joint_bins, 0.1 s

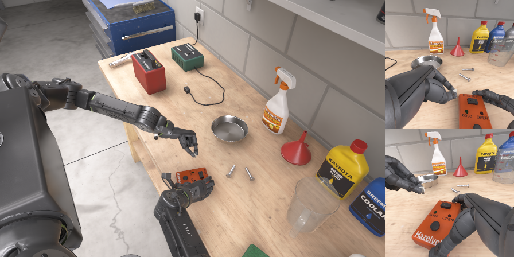R joints 44 25 -95 101 -15 -57 142, 453 63 18, 23 67 -71, 95 -30 2, 81, tips 16 -20 98, 19 99 98, 4 99 100, -9 98 98, -24 90 84. L joints 25 53 -54 112 30 -33 82, 493 128 82, 8 -66 -74, -99 -12 0, 0, tips 13 -33 104, 14 -45 106, 5 -38 52, -9 -36 47, -18 -35 43. Torso joints 849. Camera 203 -371 794, 35 61 -71, 87 -49 0

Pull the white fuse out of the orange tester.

128 128 128 128 128 128 128 255 128 128 128 128 128 128 128 128 128 128 128 128 128 128 128 120 125 135 131 112 119 144 0 128 128 128 128 128 128 128 128 128 128 128 128 128 128 128 129
